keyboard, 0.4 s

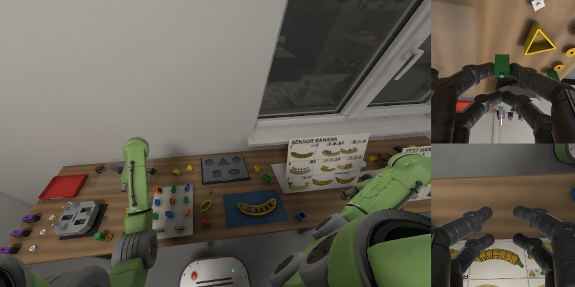R 572 600 235, 0 100 0, -100 0 -10, 22, tips 18 -19 147, 18 19 147, -18 19 147, -18 -19 147. L -389 608 306, -44 89 -11, 24 -1 -97, 11, tips 18 12 146, 18 -15 146, -18 -6 145, -18 5 146. Base. Camera 748, 0 73 69, 100 0 0

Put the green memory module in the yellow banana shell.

R> x1 L> x11 B -4 -37 0.0
